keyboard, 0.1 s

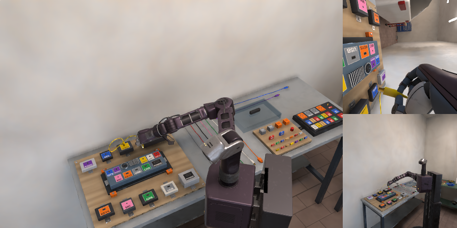R -223 1134 1108, -54 70 47, -78 -19 -60, 0, tips 13 31 89, 16 44 91, 5 38 53, -9 35 47, -18 35 43. Base. Camera 1311, -4 65 75, 100 6 0

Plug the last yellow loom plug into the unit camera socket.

> a1 f2 i3 q1 j2
